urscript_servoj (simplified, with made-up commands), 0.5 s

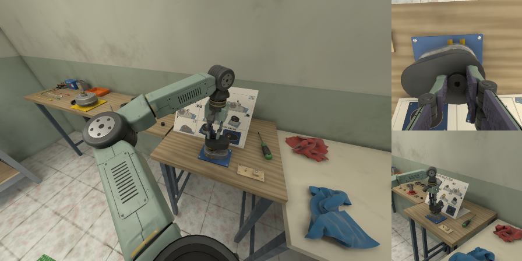R joints -44 105 73 102 71 102 141, 689 -76 981, 0 0 -100, 39 92 0, 23. Torso joints 616. Base. Camera 242 1 1358, 78 1 -62, 1 -100 0
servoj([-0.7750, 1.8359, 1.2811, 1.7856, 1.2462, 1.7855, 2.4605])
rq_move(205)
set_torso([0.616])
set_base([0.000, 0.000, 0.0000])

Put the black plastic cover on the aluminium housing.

servoj([-0.7779, 1.8286, 1.2871, 1.7923, 1.2538, 1.7802, 2.4653])
rq_move(222)
